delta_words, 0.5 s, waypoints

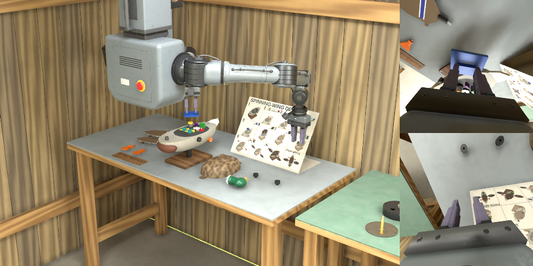R 434 958 2582, 0 100 0, -74 0 67, 33. L -55 940 2982, 2 97 -23, 100 -1 4, 35. Base. Camera 1941, 0 34 94, 100 1 0

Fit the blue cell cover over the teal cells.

R right 0 L left 19 up 38 near 137 tipnear 1 cw 35 tipleft 1 close 35 B500500500
